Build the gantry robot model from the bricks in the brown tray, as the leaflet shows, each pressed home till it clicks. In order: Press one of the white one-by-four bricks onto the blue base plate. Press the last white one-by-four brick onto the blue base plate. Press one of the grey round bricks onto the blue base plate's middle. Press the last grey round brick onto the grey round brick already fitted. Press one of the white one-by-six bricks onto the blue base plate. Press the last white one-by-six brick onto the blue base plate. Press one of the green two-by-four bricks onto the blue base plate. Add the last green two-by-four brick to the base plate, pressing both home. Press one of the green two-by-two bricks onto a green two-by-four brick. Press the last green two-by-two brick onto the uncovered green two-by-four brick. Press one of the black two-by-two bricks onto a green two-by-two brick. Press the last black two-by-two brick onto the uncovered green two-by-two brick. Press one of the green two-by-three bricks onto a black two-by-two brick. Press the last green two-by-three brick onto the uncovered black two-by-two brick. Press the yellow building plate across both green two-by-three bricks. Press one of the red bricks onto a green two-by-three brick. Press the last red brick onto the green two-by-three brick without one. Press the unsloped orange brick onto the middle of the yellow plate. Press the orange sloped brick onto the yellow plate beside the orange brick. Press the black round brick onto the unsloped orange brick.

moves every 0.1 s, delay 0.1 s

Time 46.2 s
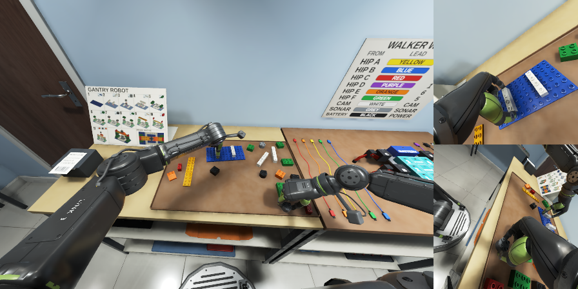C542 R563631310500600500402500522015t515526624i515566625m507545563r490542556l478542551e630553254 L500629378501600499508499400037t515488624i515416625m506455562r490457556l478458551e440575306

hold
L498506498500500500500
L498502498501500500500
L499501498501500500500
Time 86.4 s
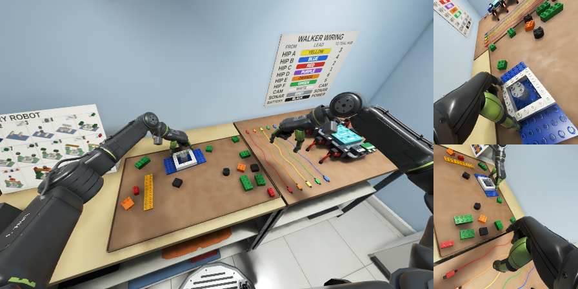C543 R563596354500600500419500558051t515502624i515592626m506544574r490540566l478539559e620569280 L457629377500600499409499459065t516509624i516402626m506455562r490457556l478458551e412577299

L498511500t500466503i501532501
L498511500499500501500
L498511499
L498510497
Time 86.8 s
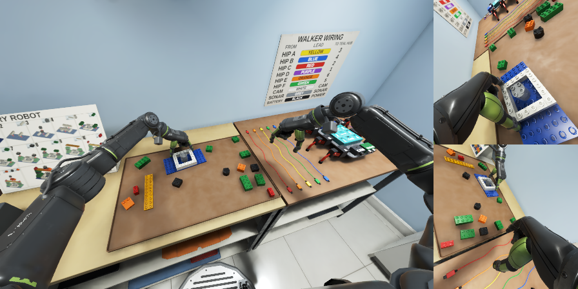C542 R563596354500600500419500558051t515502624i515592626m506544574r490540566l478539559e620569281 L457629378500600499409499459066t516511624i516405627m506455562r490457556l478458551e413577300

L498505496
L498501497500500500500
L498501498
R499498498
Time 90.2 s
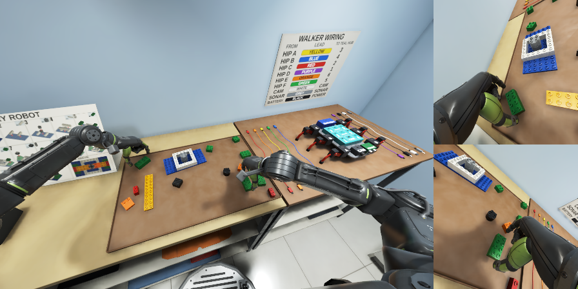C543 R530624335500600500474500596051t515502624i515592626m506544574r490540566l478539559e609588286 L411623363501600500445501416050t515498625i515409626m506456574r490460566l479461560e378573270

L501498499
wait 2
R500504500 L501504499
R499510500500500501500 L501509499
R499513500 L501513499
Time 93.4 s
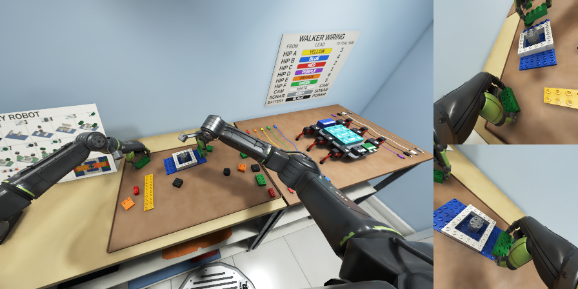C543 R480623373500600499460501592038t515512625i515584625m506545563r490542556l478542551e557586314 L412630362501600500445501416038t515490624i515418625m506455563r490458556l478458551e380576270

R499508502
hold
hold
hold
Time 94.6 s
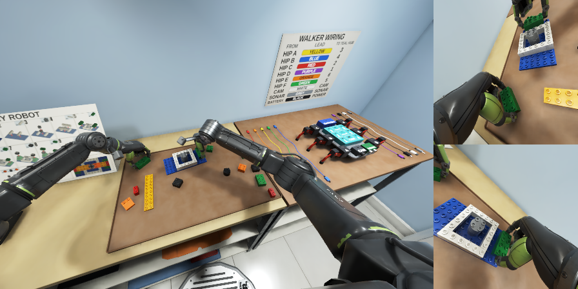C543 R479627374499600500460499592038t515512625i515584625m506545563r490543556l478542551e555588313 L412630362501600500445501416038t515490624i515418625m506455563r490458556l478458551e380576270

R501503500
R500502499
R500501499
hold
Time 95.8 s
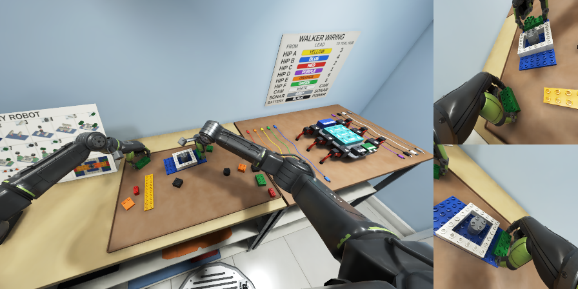C543 R479629375499600500460500591038t515512625i515584625m506545563r490543556l478542551e555589313 L412630363501600500445501416039t515490624i515418625m506455563r490458556l478458551e380576270

R501504499499500500500
R500507498
R499509498499500499500
R499511498
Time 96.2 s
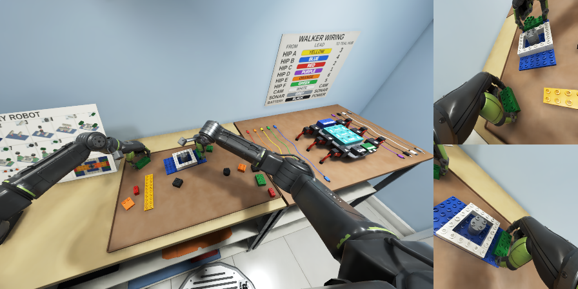C543 R478629375499600499460500591038t515512624i515584625m506545563r490543556l478542551e554589313 L412630363501600500445501416039t515490624i515418625m506455563r490458556l478458551e379576271

R500512498
R500513498
R503512499
R505511500
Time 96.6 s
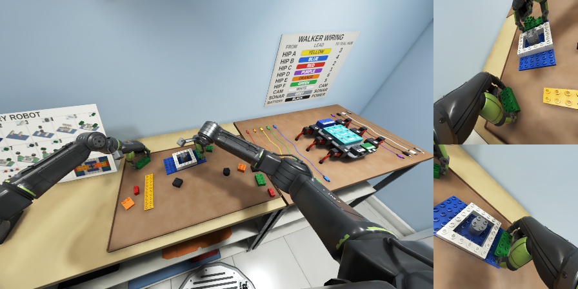C542 R478630376500600499460501592038t514511624i515583625m506545563r490543556l478542551e553589314 L412630363501600500445501416039t515490624i515418625m506455563r490458556l478458551e380576271

R507511501
R508511501498500499500
R508511501
R507510500498501499500
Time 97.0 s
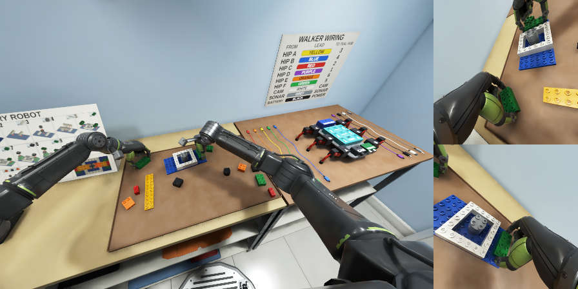C542 R479630376499600498459501591038t516510624i516582625m506545563r490543556l478542551e554589314 L412630363501600500445501416039t515490624i515418625m506455563r490458556l478458551e380576271

R505510499
R502509498
R502505498499500499500
R502500497500500499500
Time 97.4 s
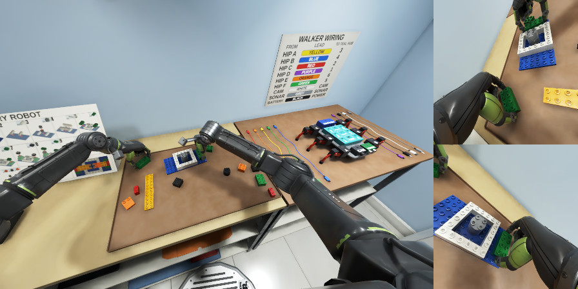C542 R478630376499600498460501591038t515511624i515583625m506545563r490543556l478542551e554589314 L412630363501600500445501416039t515490624i515418625m506455563r490458556l478458551e380576271

R502499498
R502500498500500500500
hold
hold
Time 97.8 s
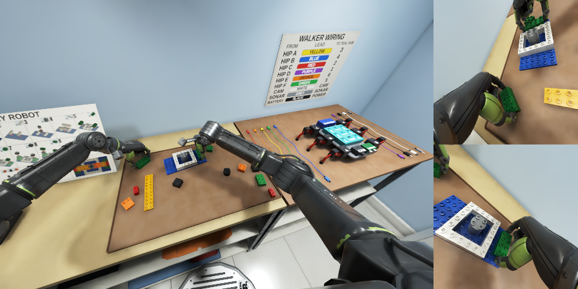C543 R479630375499600499459501591038t515511624i515583625m506545563r490543556l478542551e555589313 L412630363501600500445501416039t515490624i515418625m506455563r490458556l478458551e380576270

R502499499t502525496i502476496
R501498499t500509500i500492500
Rt500499500i500501500
Rt500497500i500503500
Rt500495500i500505500
Rt500492500i500508500m500499505r500499502l501498502
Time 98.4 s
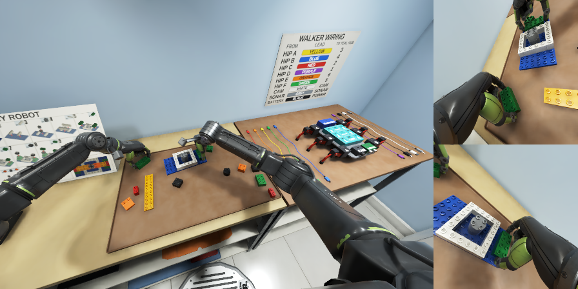C543 R479630375500600498459501591042t515508624i515586625m506545563r490543556l478542551e555589313 L412630362501600500445501416039t515490624i515418625m506455563r490458556l478458551e380576270

Rt500494500i500505500m500498507r500498506l500499503
Rt500498500i500501500m500498508r500500505l501498506
R501496499m500500506r500499503l500499503
R501492499m500501504r500500502
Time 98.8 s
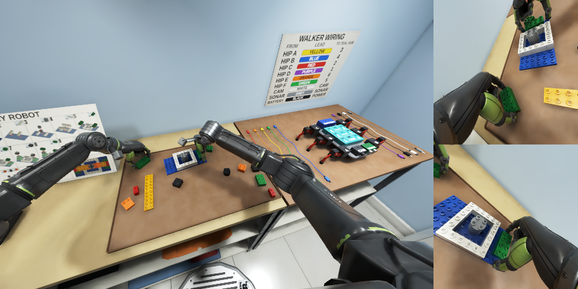C543 R479630375500600498459501591050t515502625i515591625m506542571r490541561l478540556e554589313 L412630362501600500445501416039t515490624i515418625m506455563r490458556l478458551e380576270

R501486499501501500500t500501500r500500502l500500502
R501481499501503500500t500503500i500497500r500499504l501500504
R501484499500507500500t500511500i500488500m500500501
R501490499500512500500t500511500i500488500e493493503
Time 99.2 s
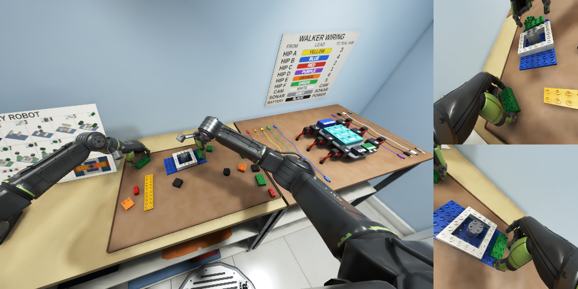C543 R479624375499600499462501593047t515504625i515589625m506544574r490540565l479539559e554587314 L412630362501600500445501416039t515490624i515418625m506455563r490458556l478458551e380576270

R501495499501515500500t500511500i500488500r500500501
R501497500501515500500t500510500i500495500
R501500499500512500500i500495500
R501499499500509500500t500502499i500494499m500500499r500500499l500500499
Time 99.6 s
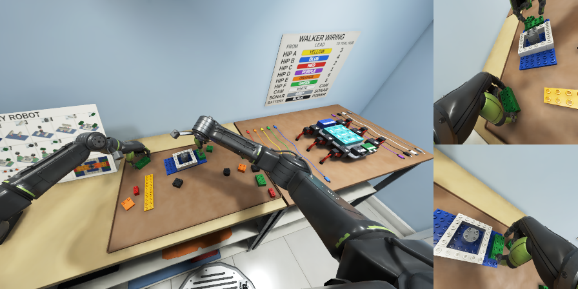C543 R479622375499600500482500598027t515518625i515576626m506544574r490540566l479539560e552586314 L412630362501600500445501416039t515490624i515418625m506455563r490458556l478458551e380576270

R502500499500506500500t500500499i500498500m500500499r500501500
R501501499500504500500t500507499i500493499r500500499
R501503499t500501500i500501500m500500501r500500501
R500505499t500506500i500493499m500501500r500500499
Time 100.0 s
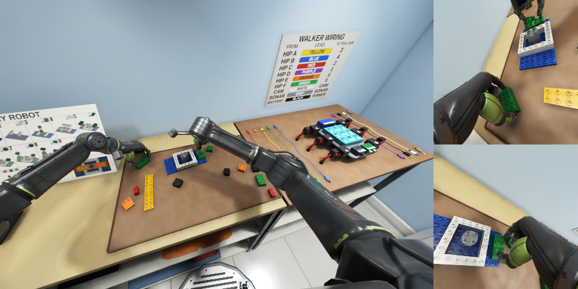C543 R479623375499600500491500600019t515523624i515570625m506543573r490540566l479539559e549586314 L412630362501600500445501416039t515490624i515418625m506455563r490458556l478458551e380576270

R501506499t500498501i500503501m500500501r500500501l500500501
R501506499
R501506499
R501509499i499504500
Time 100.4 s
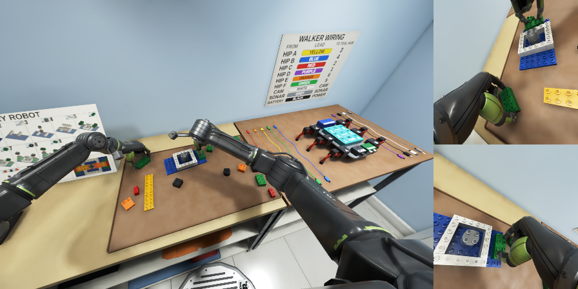C543 R479625375499600500491500600019t515522624i516569625m506543574r490540566l478539560e549587314 L412630363501600500445501416039t515490624i515418625m506455563r490458556l478458551e380576270

R501513499t500498500
R502516499i499505500
R503519499t501498500i499505501
R503521499
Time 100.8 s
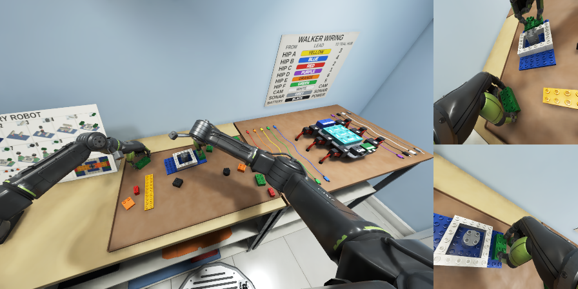C542 R478626376498600501490499600020t514522624i515570624m506543574r490540567l478539560e548588315 L412630363501600500445501416039t515490624i515418625m506455563r490458556l478458551e380576272

Rt502498501i499506502
R503520498i500507501
R503514498t503499501i500508501
R503506498t503498501
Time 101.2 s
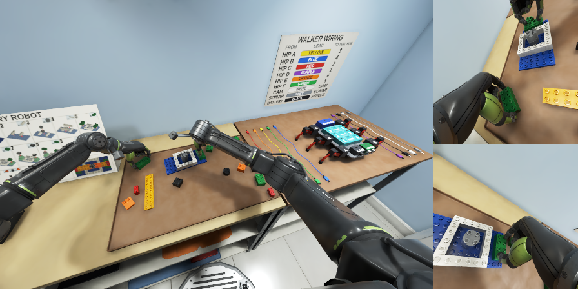C542 R478626376498600501490499600020t514522624i515570625m506543574r490540567l478539560e548588315 L412630363501600500445501416039t515490624i515418625m506455563r490458556l478458551e380576272

R503499499t503497501i499508501
R502494499
R502493499t500500501i500506501
Rt499501500i501497500
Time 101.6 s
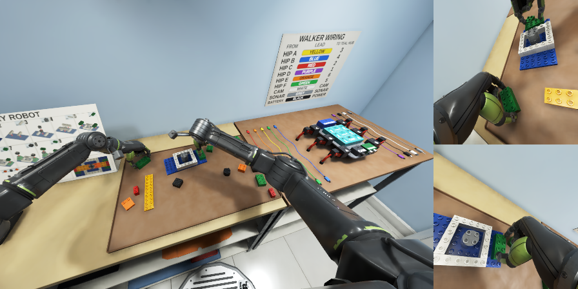C543 R478624375499600500490500600026t516520625i514578626m506543574r490540567l478539560e549587313 L412630363501600500445501416039t516490624i515418625m506455563r490458556l478458551e380576270

Ri501495500
Rt499501499i500495499
Rt499505500i499496500
R501498499500498500500i500489500
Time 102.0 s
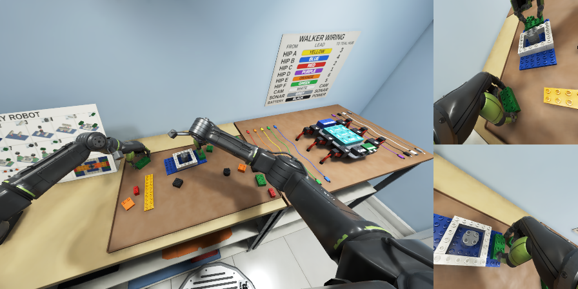C543 R479624375499600500490500600023t515521624i515574625m506543574r490540567l478539560e549587314 L412630362501600500445501416039t516490624i515418625m506455563r490458556l478458551e380576270

R501497499500496500500t500504500
R501497499500491500500t500505500i500493500
R501498499500485500500t500503499i500497499r500500499
R502498499501483500500t500511497i501490497m500500498r500500498l500500498
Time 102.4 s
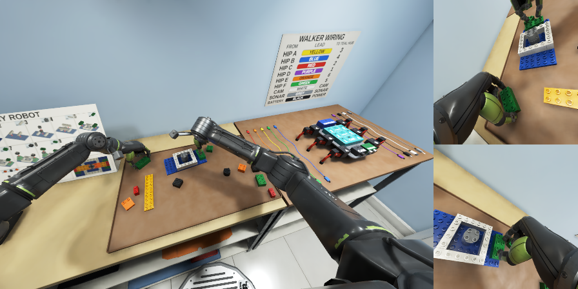C543 R479623375500600500481500598012t515527625i515564626m506543574r490540567l478539560e550587314 L412630362501600500445501416039t516490624i515418625m506455563r490458556l478458551e380576270

R502499499501485500500t500502499i500497499m500501500r500500499l501500500e511496502
R501500499500489501500t501508498i501492498m500500498r500500499l501500499
R501501500500493501500t501512497i502488496m500500497r500500497l500500497
R501503499t501514496i502486495l500500497
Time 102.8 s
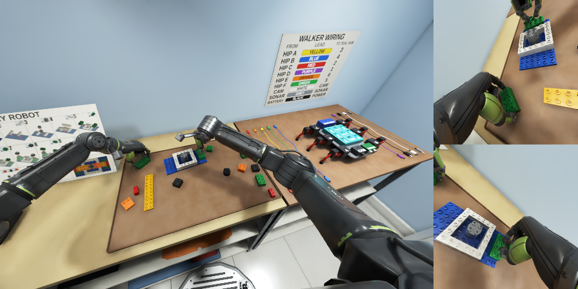C543 R479623375500600500462500592001t516534623i516556624m506544573r490540565l479539559e555586314 L412630362501600500445501416039t516490624i515418625m506455563r490458556l478458551e380576270

R501505499500499500500t499493503i498510503m500500502r500500502l500500501
R501505499t499491503m500500502r500500502l500499502
R501505499i498511503m500500502r500500502l500500502
R501506499m500500501r500500501l500500501
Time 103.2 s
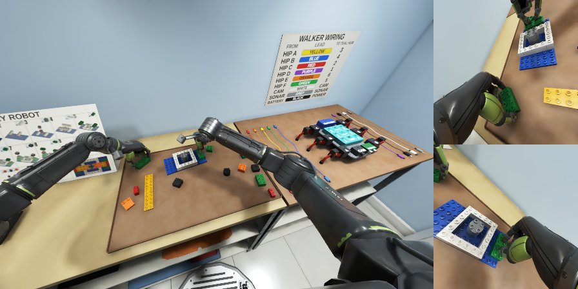C543 R479626375500600500460500592005t515532624i515561625m506544573r490540565l479539559e555587314 L412630362501600500445501416039t516490624i515418625m506455563r490458556l478458551e380576270

R501508499
R501511499t500499500i500502500
R501515499
R502518499i500503500
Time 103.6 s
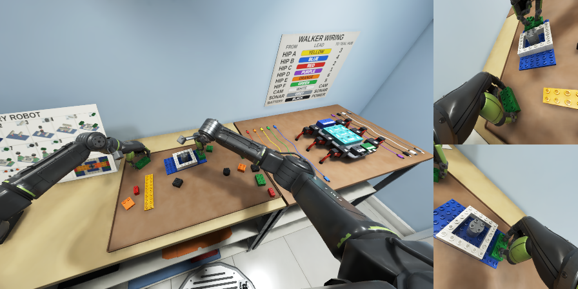C542 R478626376499600501460499592007t514531624i515562625m506544574r490540566l479539559e555587315 L412630363501600500445501416039t516490624i515418625m506455563r490458556l478458551e379576271

R502520499t502499501
R502520499
R502519499t502504500i500497500
R502512499t502511498i501491498m500500497r500500497l500500498
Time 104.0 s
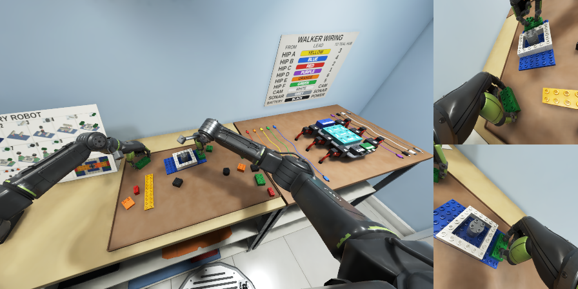C542 R478627377499600500460499591008t514530624i516562625m506544574r490540566l479539559e554587315 L412630363501600501445501416039t516490624i515418625m506455563r490458556l478458551e379576272

R502504499t503517495i502485495l501500497
R502497499t503514496i502489496m500500497r500500497
R502491498t501506498i501495499m500500497r500500497l501501497
R502490498t500503500i500498500m500500497r500500497
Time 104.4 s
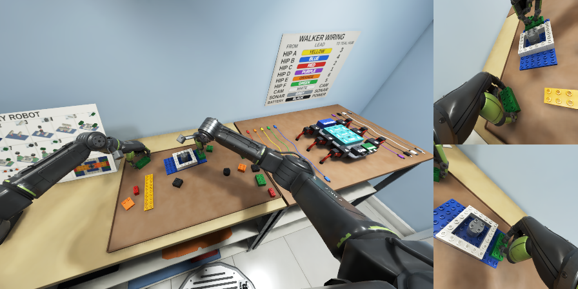C543 R478626375500600499460501592000t516537623i516557624m506544571r490540563l479539557e554587314 L412630363501600500445501416039t516490624i515418625m506455563r490458556l478458551e380576270

Rt499500500i500500501m500500497r500500497l500500498
Rt500499500i500502500m500500497r500501498l500500498
Rt500498500i500503500
Rt500493501i499508501m500500503r500500503l500499502
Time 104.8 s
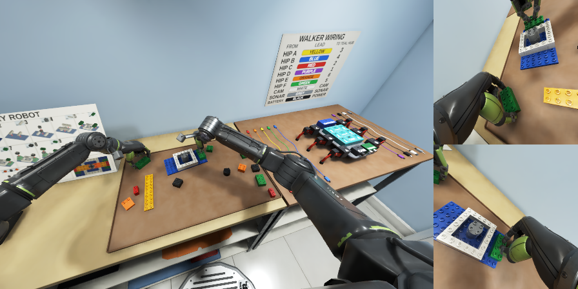C543 R479624375500600500460500592000t516536623i516557624m507544567r491540559l479540554e555586314 L412630362501600500445501416039t516490624i515418625m506455563r490458556l478458551e380576270

R504495501t499484501i498516501l500499503 L504493499500497500500
R509490504i499514501 L507487498500494500500
R520489511500499500500m500500502r500500502l500500502 L514482497500488500500
R531492518500498500500m500500502r500500502 L522482496500482500500e498490502
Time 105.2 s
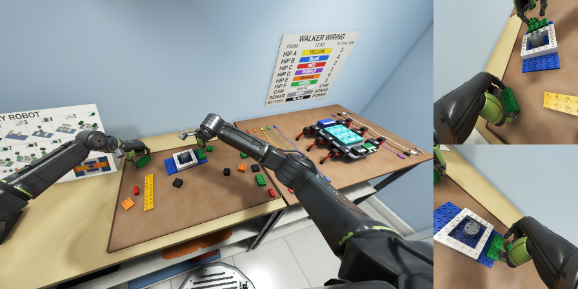C543 R481622376500600500460500592021t515522624i515572625m507544570r491540563l479539556e556586314 L414627362501600500451500413039t516490624i515418625m506455563r490458556l478458551e379575270

R540495523500498501500m500500504l500500502 L528485496500477500500
R546497526500498500500r499500502 L531491495500473500500
R548498528500498500500l500500502 L532496494500471499500
R548499528500498500500e518490500 L532498495500471499500
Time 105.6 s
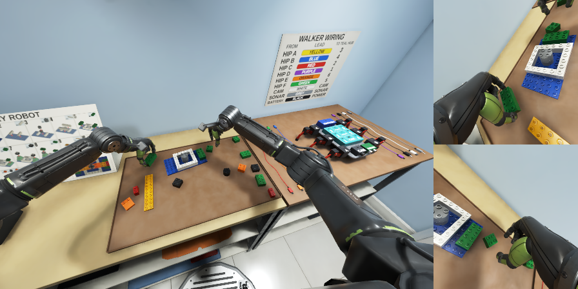C543 R498621387500600500457500590024t515520624i515574625m507544574r490540565l478539558e564583314 L425622360501600500484500401039t516490624i515418625m506455563r490458556l478458551e379572271

R547499528501498500500r500500501 L531499495500472500500
R544500526 L531500495500473500500
R538502522500499500500 L527502495500476499500
R532503519500499500500 L522504496500480500500
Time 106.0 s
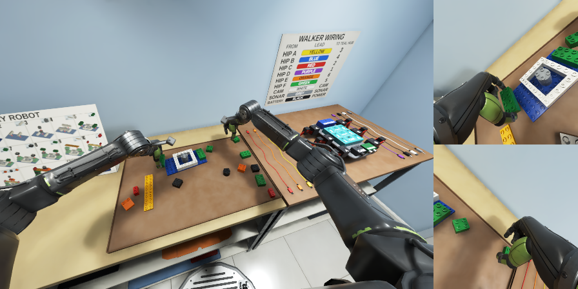C543 R517622399500600500455500589024t515520624i515574625m507544574r490540566l478539560e570580314 L438622358502600501524500403039t516490624i515418625m506455563r490458556l478458551e386577279

R522505513 L515506497500486500500
R513507506501499500500 L509507497500491500500
R505505502 L504505498
hold
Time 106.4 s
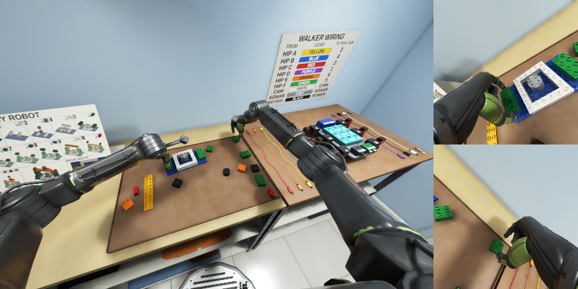C543 R526624404500600500453500588024t515520624i515574625m507544574r490540566l478539560e570579315 L443625357502600501542500409039t516490624i515418625m506455563r490458556l478458551e393581284

hold
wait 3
R500499498
R499499498
hold
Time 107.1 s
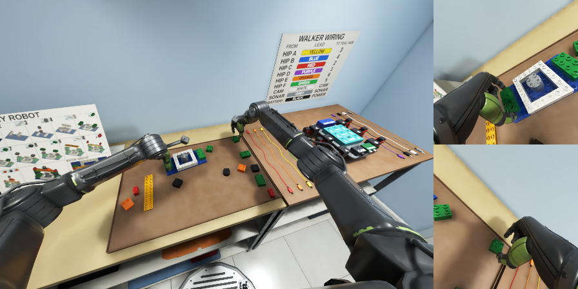C543 R526625404500600500453500588024t515520624i515574625m507544574r490540566l478539560e570579315 L444626357502600501542500409039t516490624i515418625m506455563r490458556l478458551e393581284

hold
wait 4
R500500499 L500502500
R500502499 L499504501
R500503499 L499504500
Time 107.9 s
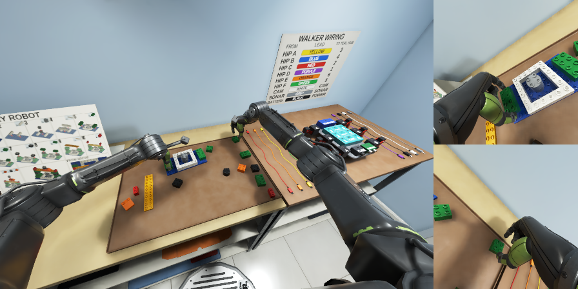C543 R526625404500600500453500588024t515520624i515574625m507544574r490540566l478539560e570579315 L443626358502600501542500409039t516490624i515418625m506455563r490458556l478458551e394581284

R500503499 L499502499
R500503498 L500501498
R500503498 L500500498
R500503499 L501500499
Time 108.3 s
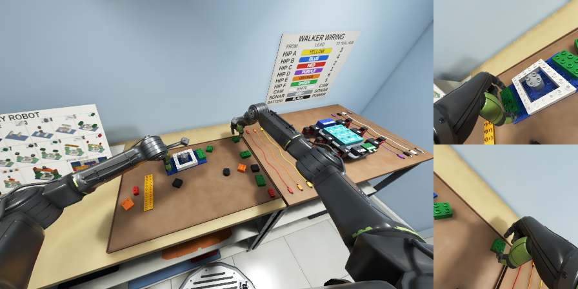C543 R525627404500600500453500588024t515520624i515574625m507544574r490540566l478539560e570580314 L443628358502600501542500409038t516490624i515418625m506455563r490458556l478458551e394582284

R500503499
R500504499 L501500500
R500504499 L500500500
R500504499 L499500500
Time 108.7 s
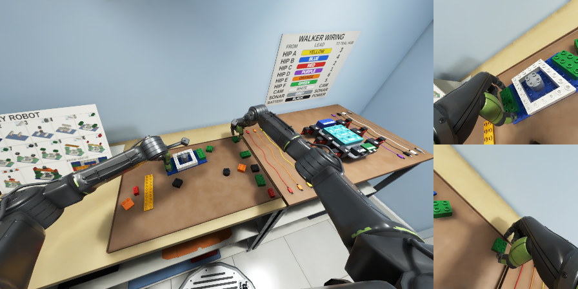C543 R526629404500600500453500588024t515520624i515574625m507544574r490540566l478539560e569580314 L443628358502600501542500409039t515490624i515418625m506455563r490458556l478458551e394582284

R500503499 L499501500
R500503499 L499502499
R500502499 L500502499
R500501499 L501505499499500500500
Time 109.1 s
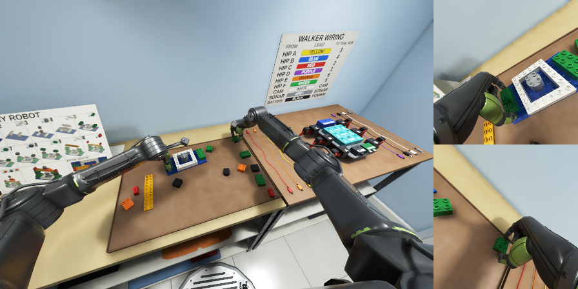C543 R525631404500600500453500588024t515520624i515574625m507544574r490540566l478539560e569581314 L443628358502600501542500409039t515490624i515418625m506455563r490458556l478458551e394582284

R500500499 L501507499
R500500499 L502509499e502501502
L502512500499500500500
R500500500 L502512500
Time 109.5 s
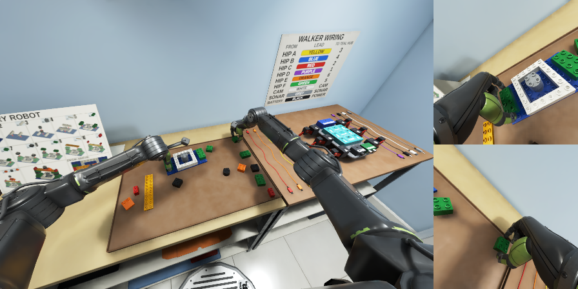C543 R525631404500600500453500588024t515520624i515574625m507544574r490540566l478539560e568581315 L444628359502600501542500409039t515490624i515418625m506455563r490458556l478458551e394581285

R500500500t501504500i500495500 L501512499
L499512498
Ri500495500 L496511497
R500500500t500503500i500495500 L495510496
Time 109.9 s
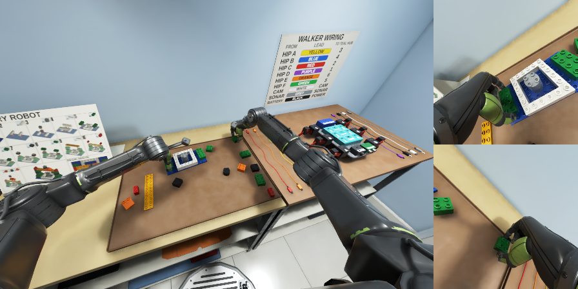C542 R525631405500600500453500588019t515523624i515570625m507544574r490540566l478539560e568582315 L444629359502600501542500409039t514491624i514419625m506455563r490458556l478458551e394582286

Rt500503500i500495500 L494511495498500500500
Rt500499501i500499500 L494511495
Rt500507499i501492498m500500499r500500499l501500499 L494511496497500500500
Rt501516496i502484495m500500497r500500497l501500497 L497511497
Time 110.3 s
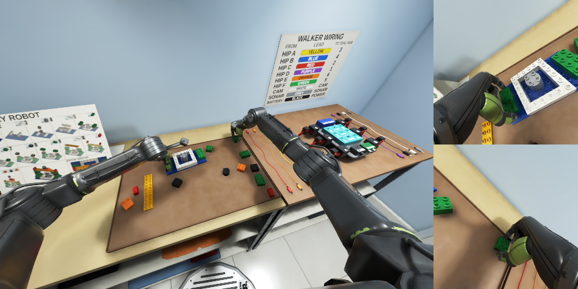C543 R525631404500600500453500588018t515523625i515568626m507544574r490540566l478539560e568582315 L443629359503600501541499409039t516491624i516419625m506455563r490458556l478458551e393582285

Rt502523493i503478492 L499510498
Rm500500497r500500497l501500497 L500505498499499501500
Rt502523493i504478492m500500497r500500497l501501497 L500501497500499501500
Rm500500497 L499500498
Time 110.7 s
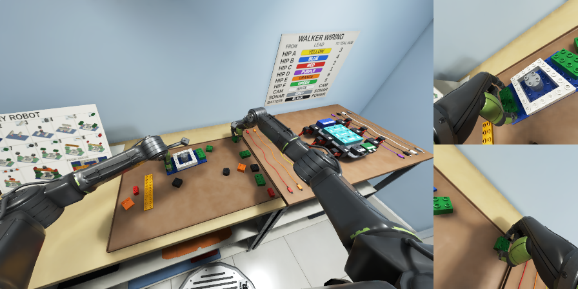C543 R525632404500600500453500588015t515525624i515566625m507544571r490540562l479539556e568582315 L443629359502600500542499409039t516491624i515419625m506455563r490458556l478458551e394581285

Ri504478493m500500497r500500497l500500498
Rm500500497r500501497l500500498 L499501498500500500500
hold
Rm500500497r500501498l500501498 Lt501474496i502524496r500499500
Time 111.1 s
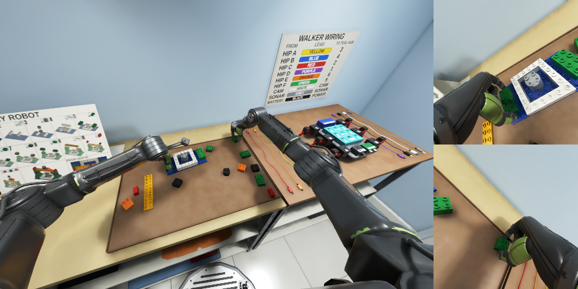C543 R525631404500600500453500588015t515526624i517566625m507544567r490540559l479540553e569582314 L443628358502600500542500409039t516491624i515419625m506455563r490458556l478458551e394581285

L499500498t500491500i500508500
Rm500500497r500501498 L500499499t500501500i500499500r500501500
L500499499t500503500i500497500r500501500
Rt503522493m500501498r500501499l500501499 Lt500505500i500496500
Lt500507500i500492500m500501505r500500503l500501504
